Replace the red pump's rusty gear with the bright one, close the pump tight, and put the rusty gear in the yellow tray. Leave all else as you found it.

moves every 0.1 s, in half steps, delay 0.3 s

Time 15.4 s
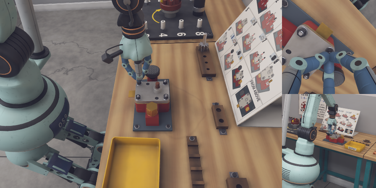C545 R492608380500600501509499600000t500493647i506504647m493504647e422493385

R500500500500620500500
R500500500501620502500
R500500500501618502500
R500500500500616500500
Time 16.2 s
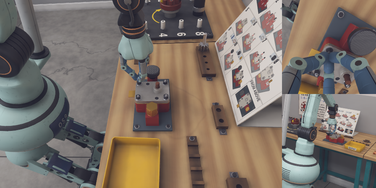C545 R492608380500600500595500468000t500493647i506504647m493504647e422493385

R500500500501618502500
R500500500501618502500
R500500500500618500500
R500500500500618500500
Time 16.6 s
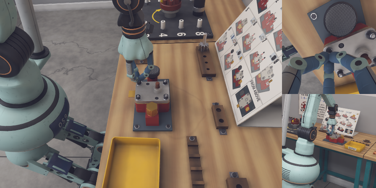C545 R492608380500600500523500403000t500493647i506504647m493504647e422493385

R500500500500620500500
R500502500500618500500
R500506500500616500500
R500512500500602500500
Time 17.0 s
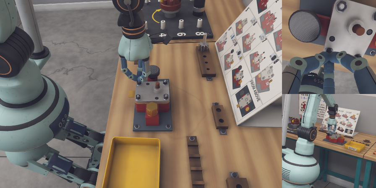C545 R492608380500600500447500415000t500493647i506504647m493504647e422493385

R500522500500518500500
R500526500500430500500
R500522500500390500500t500506497i494496496m506497498
R500522500498378501500t500508496i491494495m508496496
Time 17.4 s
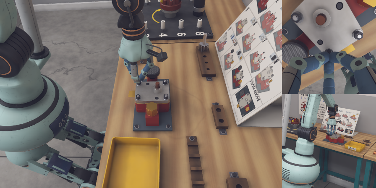C545 R492610380500600500404500473000t500493647i506504647m494503646e423494385

R500522500498378501500t500509496i489494494m510495496
R500522500500380500500t500510495i488493493m511494495
R500522500500380500500t500511495i487492493m512494495
R500522500500378500500t500512494i486492491m513493493
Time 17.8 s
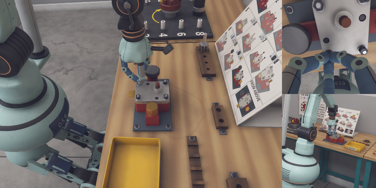C545 R492610380500600500452500412000t500493646i507504646m494503645e424494385

R500522500498378501500
R500522500498378501500
R499522498500380500500i485492491m513493493
R499522498500380500500
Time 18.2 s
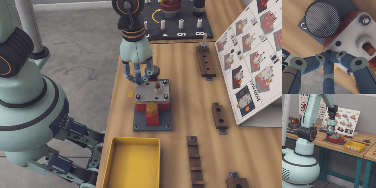C545 R492610380501600500539500408000t500493646i506504646m495502645e423494385

R499522498498378501500
R499522498498378501500
R500522497498378501500
R500522497498380501500
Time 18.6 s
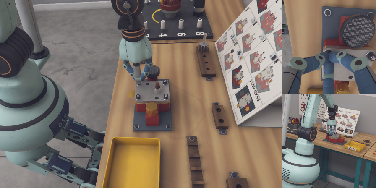C545 R492610380501600500596499472000t500493646i506504646m495503645e423494385

R500522497498380501500
R500522497500380500500
R500522497500378500500
R500522497498378501500
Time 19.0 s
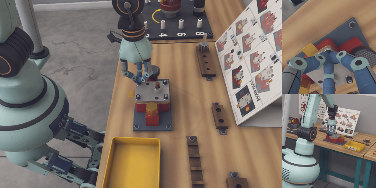C545 R492610380500600500582500557000t500493646i506504646m495503645e423494385

R502522499498378501500
R502522499500380500500
R502522499500378500500
R502522499499380498500
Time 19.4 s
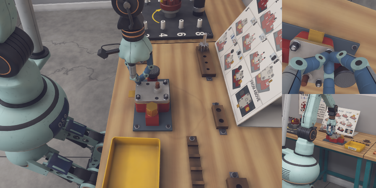C545 R492610380500600500505500600000t500494646i506504646m495503645e424494385

R502522499499378498500
R502518499500388500500
R503502500498428501500
R503486500
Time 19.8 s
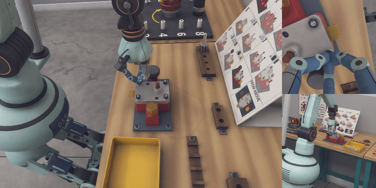C545 R492610380500600500425500567000t500494646i506504646m495503645e423494385

R500484500500494500500
Ri486491491
R500498500
hold
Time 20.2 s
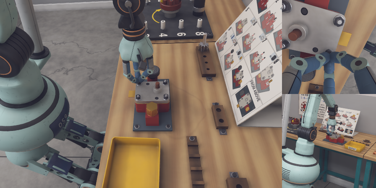C545 R492608380500600500405500530000t500494647i506504646m494503646e422493385

R500500500500508500500
R500500500500550500500
R500500500500594500500
R500500500500612500500t500505497i494496496m506497497
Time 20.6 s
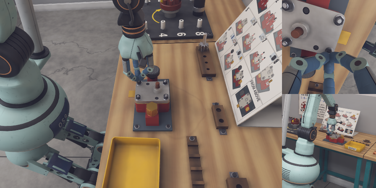C545 R492607380500600500405500530000t500494647i506504647m494503646e422493385

R500500500500616500500t500503498i497497497m504499498
R500502500501618502500m504499498
R500502500501620502500
R500500500500618500500i496497498
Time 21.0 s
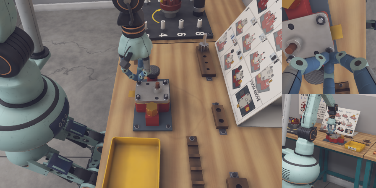C545 R492607380500600500446500584000t500493647i506504647m494503646e422493385

R500500500500616500500
R500500500501616502500
R502500499501620502500
R500500500500618500500
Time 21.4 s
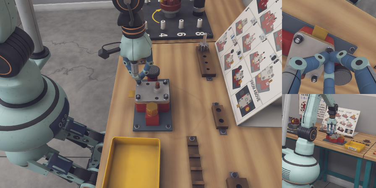C545 R492608380500600500532500595000t500493647i507504646m494504646e422493385

R500500500500618500500
R500500500501618502500
R500500500501620502500
R500500500500618500500
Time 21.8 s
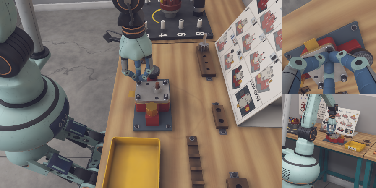C545 R492608380500600500594500534000t500493647i507504647m494504646e422493385

R500500500500620500500m504499498
R500500500500620500500
R500500500501618502500
R500500500501618502500
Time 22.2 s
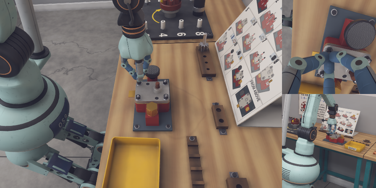C545 R492607380500600500585500447000t500493647i507504647m494504646e422493385

R500500500500620500500i495497497
R500500500500616500500
R500500500500618500500
R500502500500618500500
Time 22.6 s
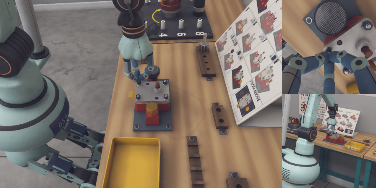C545 R492607379500600500512500401000t500493647i507504647m494504646e422493385

R500502500500618500500
R500506500501618502500
R500514500501600502500
R500522500500520500500
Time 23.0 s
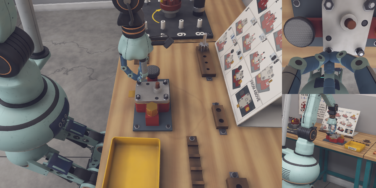C545 R492608380500600500429500429000t500493647i507504646m494504646e422493385

R500524500499430498500
R498522501500390500500
R501522502498378501500t500507496i491495496m509496496
R500522500498378501500t500512494i486492493m513493493
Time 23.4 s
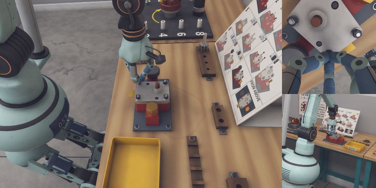C545 R492610379500600500408500461000t500493647i506504646m494504645e423494385

R500522500500380500500m514493493
R500522500501380502500
R498522501500380500500
R498522501500378500500t500513494m514493493
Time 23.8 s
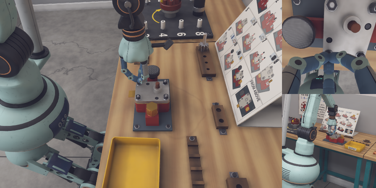C545 R492610379500600499472500404000t500493646i505503645m494503645e423494385

R497522500498378501500
R499522498498378501500
R499522498498378501500i487492492
R499522498498378501500
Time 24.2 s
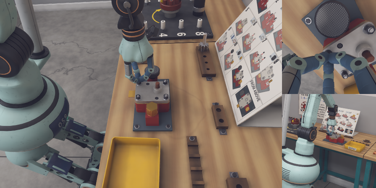C545 R492610380501600500558500418000t500493647i505503645m494502645e423494385

R499522498498380501500
R500522497498380501500
R500522497498380501500
R500522497498380501500
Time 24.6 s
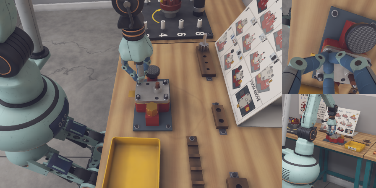C545 R492610380501600500600499495000t500493647i505503645m494503645e423494385

R500522497498376501500
R502522496500378500500
R502522496500380500500
R503522497499378498500
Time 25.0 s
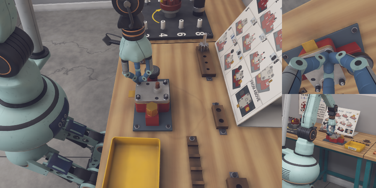C545 R492610380500600500566500575000t500493647i505503645m495503645e423494385

R502522499499380498500
R502522499498380501500
R502522499498378501500
R502522499500378500500
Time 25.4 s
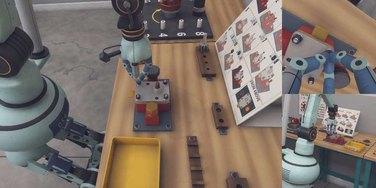C545 R492609380501600500472500596000t500494647i505504645m495503645e423494385

R502518499500388500500
R503502500500430500500
R501488502500472500500
R500486500m514492491
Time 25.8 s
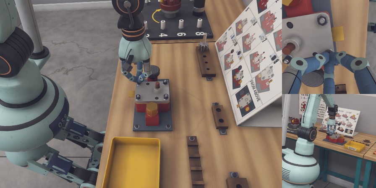C545 R492609380500600500409500541000t500494647i505504645m495503645e423494385

R499490498
hold
hold
R500500500500548500500
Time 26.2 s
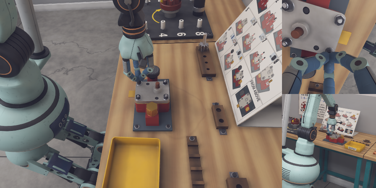C545 R492607380500600500404500530000t500494647i506504646m494503646e422493385

R500500500500598500500
R500500500500618500500t500509495i489494494m511494494
R501500502501620502500t500504498i496497498m504498498
R501500502501618502500
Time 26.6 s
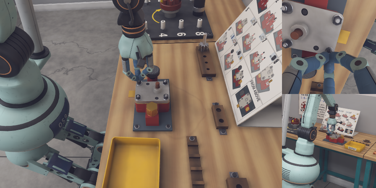C545 R492607379500600500414500552000t500494647i506504646m494503646e422493385

R500500500500618500500t500504498i496497498m504498498
R500500500500620500500i496497497
R500500500501616502500
R500502500501618502500
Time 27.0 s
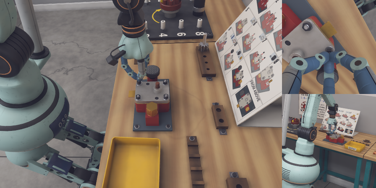C545 R492607380500600500488500599000t500493647i506504647m494504647e421493385

R500502500501620502500
R500500500500620500500
R500500500500618500500
R500500500501616502500m504498498
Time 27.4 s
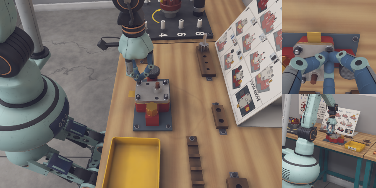C545 R492607380500600500570500571000t500493647i507504646m494504647e422493385

R500500500501620502500
R500500500500618500500
R500500500500616500500
R500500500501618502500
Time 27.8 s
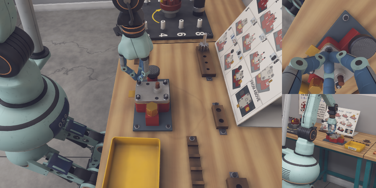C545 R492607380500600500599500489000t500493647i507504646m494504647e422493385

R500500500501616502500m504499498
R500500500500618500500t500504498
R500500500500616500500
R500500500500620500500
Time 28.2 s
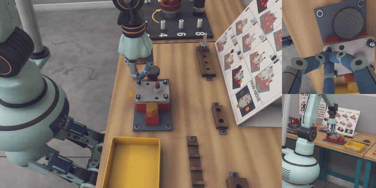C545 R492607380500600500553500415000t500493647i507504646m494504647e422493385

R500500500500618500500
R500500500500620500500
R500502500501616502500
R500508500501618502500
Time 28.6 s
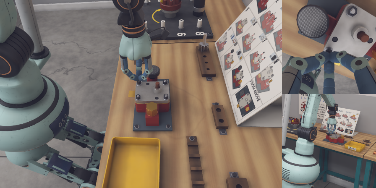C545 R492607380500600500467500406000t500493647i507504646m494504647e422493385

R500514500500600500500
R500522500500520500500
R500524500500430500500
R500522500500388500500t500506496i494496497m506497497
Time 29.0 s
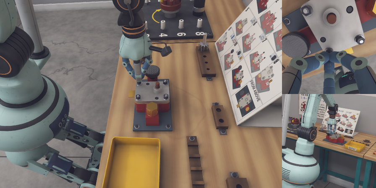C545 R492608380500600500407500464000t500493647i507504646m494504647e423494385

R500522500500382500500t500510494i489493494m511495494
R500522500500378500500t500512493i487492492m514493492
R500520500500378500500
R497520500500378500500t500512494i487492493m514493493
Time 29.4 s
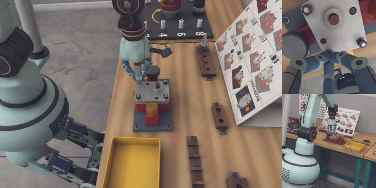C545 R492610380500600500442500419000t500493647i505503645m494503645e423494385

R497520500500378500500
R499520498498380501500
R499520498498378501500
R499520498500380500500
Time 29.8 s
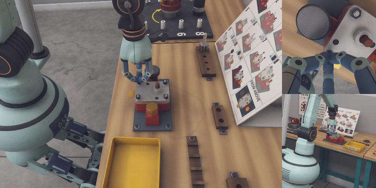C545 R492610380500600501516500401000t500493646i505503645m494502645e423494385

R499522498500378500500
R499522498498378501500
R499522498498380501500
R500522497500380500500
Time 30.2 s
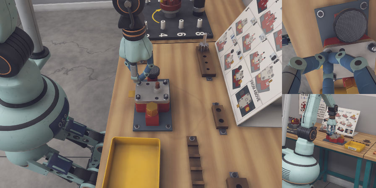C545 R492609380500600501588500452000t500493647i505503645m494502645e423494385

R499522496500378500500
R500522497499376498500
R500522497497380500500
R500522497498378501500
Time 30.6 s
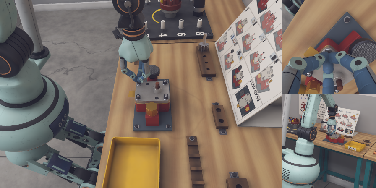C545 R492609380500600501592500538000t500493647i505503645m494502645e423494385

R502522496500380500500
R503522497500378500500
R503522497499380498500
R502522499500378500500
